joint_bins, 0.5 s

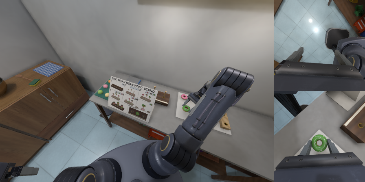R joints 43 32 -19 84 10 77 17, 301 -501 896, -9 49 -87, 98 18 0, 53. L joints -13 -43 -27 121 -38 94 -12, 141 400 1086, 0 0 -100, 0 -100 0, 110. Torso joints 519. Base. Camera 46 -22 1530, 63 -17 -75, -26 -96 0

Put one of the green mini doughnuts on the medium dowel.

87 107 130 124 153 133 221 121 128 128 128 128 128 128 128 255 128 128 128 128
